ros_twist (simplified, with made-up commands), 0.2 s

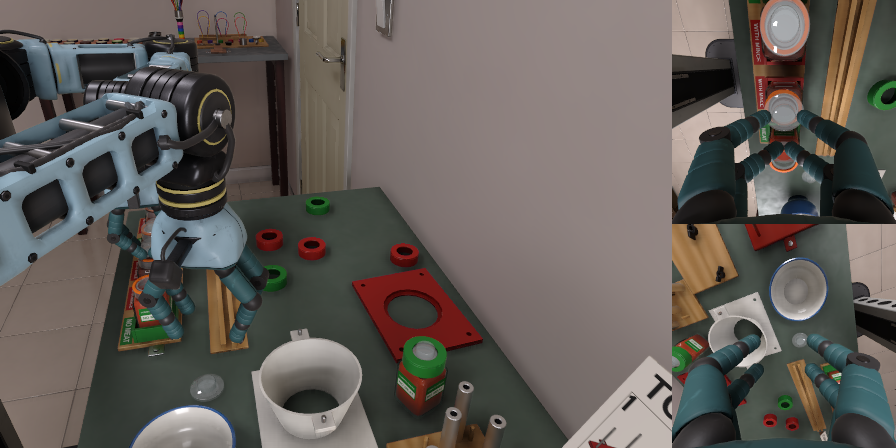R 373 -268 191, 0 0 -100, -95 31 0, 47, tips 19 -32 131, 19 32 131, -19 32 131, -19 -32 131. L 279 8 117, 0 0 -100, 100 0 0, 25, tips 19 21 131, 19 -21 131, -19 -8 127, -19 8 127. Base. Camera 396 -683 538, 22 83 -51, 97 -25 2

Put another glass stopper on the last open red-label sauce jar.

right_twist: {linear: {x: 0.000, y: 0.000, z: 0.000}, angular: {x: 0.00, y: 0.00, z: 0.00}}
right_gripper: {position: 0.048}
right_thumb: {thumb_x: 0.000, thumb_y: 0.000, thumb_z: 0.000}
right_index: {index_x: 0.000, index_y: 0.000, index_z: 0.000}
right_middle: {middle_x: 0.000, middle_y: 0.000, middle_z: 0.000}
right_ring: {ring_x: 0.000, ring_y: 0.000, ring_z: 0.000}
left_twist: {linear: {x: 0.000, y: 0.000, z: -0.019}, angular: {x: 0.01, y: -0.03, z: 0.00}}
left_gripper: {position: 0.010}
left_thumb: {thumb_x: 0.000, thumb_y: 0.000, thumb_z: 0.000}
left_index: {index_x: 0.000, index_y: 0.000, index_z: 0.000}
left_middle: {middle_x: 0.000, middle_y: 0.000, middle_z: 0.000}
left_ring: {ring_x: 0.000, ring_y: 0.000, ring_z: 0.000}
cmd_vel: {linear: {x: 0.000, y: 0.000}, angular: {z: 0.00}}
